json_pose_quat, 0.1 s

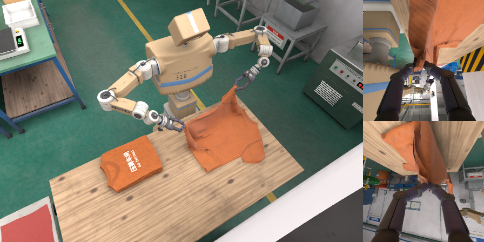R 395 -198 1071, 23 75 -62, -96 29 0, 0, tips 0 2 142, 0 11 150. L 285 270 1069, 5 -76 -65, 100 6 0, 0, tips 0 4 147, 0 -11 147. Base. Camera 996 -543 2178, -49 26 -83, 46 89 1
{"right": {"position": [0.395, -0.198, 1.071], "rotation": [0.350, -0.538, 0.722, 0.257], "gripper": 0.000, "thumb": [0.000, 0.002, 0.142], "index": [0.000, 0.011, 0.150]}, "left": {"position": [0.285, 0.270, 1.069], "rotation": [0.307, 0.624, 0.659, -0.287], "gripper": 0.000, "thumb": [0.000, 0.004, 0.147], "index": [0.000, -0.011, 0.147]}, "base": [0.000, 0.000, 0.000]}

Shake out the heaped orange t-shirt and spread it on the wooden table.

{"right": {"position": [0.380, -0.206, 1.053], "rotation": [0.334, -0.556, 0.719, 0.252], "thumb": [0.000, 0.029, 0.123], "index": [0.000, -0.041, 0.106]}, "left": {"position": [0.280, 0.264, 1.060], "rotation": [0.299, 0.632, 0.656, -0.285], "thumb": [0.000, -0.032, 0.121], "index": [0.000, 0.037, 0.109]}}
